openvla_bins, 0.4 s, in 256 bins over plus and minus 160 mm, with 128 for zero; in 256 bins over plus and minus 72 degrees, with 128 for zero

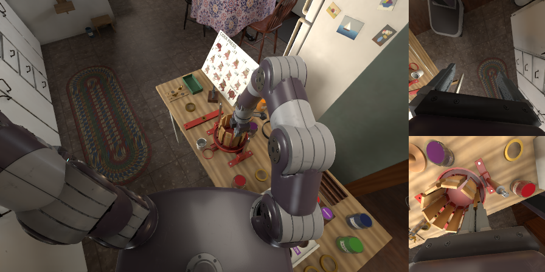R 158 -14 874, 0 51 86, 21 84 -49, 7. L -438 125 614, 0 50 86, -100 0 0, 94. Base. Camera 965, 0 -50 -87

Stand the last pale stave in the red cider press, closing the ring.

128 135 139 128 128 128 64 128 128 128 128 128 128 255 128 128 128
